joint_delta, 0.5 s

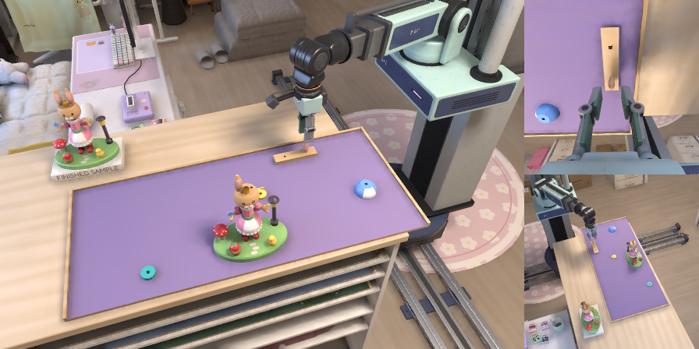R joints -24 98 42 42 0 -98 25, 541 222 931, 0 0 -100, -1 -100 0, 30. Torso joints 591. Base. Camera 879 1042 1669, -17 -68 -71, -96 29 -4

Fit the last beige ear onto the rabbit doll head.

R500476499499500524490500
